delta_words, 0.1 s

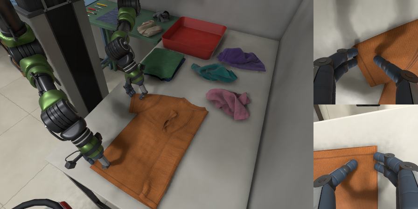R -206 636 277, 0 100 0, -85 0 52, 30, tips 0 -24 145, 12 23 147, -12 23 147. L -95 637 610, 0 100 0, 85 0 -52, 29, tips 0 24 145, 12 -23 147, -12 -23 147. Base. Camera 659, 0 76 65, 100 0 0

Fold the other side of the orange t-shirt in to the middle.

R left 1 down 2 open 1t500500500i500500500m500500500 L left 1 down 3 open 1t500500500i500500500m500500500 B500500500
